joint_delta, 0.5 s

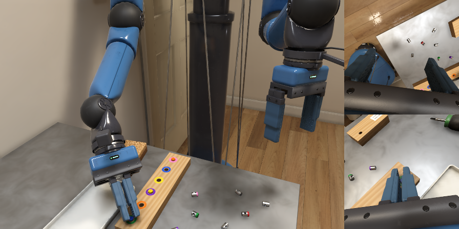R joints -8 20 50 50 -34 114, 660 -42 41, 60 51 -61, 65 -76 0, 9. L joints 4 7 109 1 -106 -139, 500 241 171, 17 0 -99, 69 -71 12, 94. Torso joints 780. Camera 995 141 464, -84 -23 -49, -25 97 -3

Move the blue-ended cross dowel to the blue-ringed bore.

R500491530477486528497
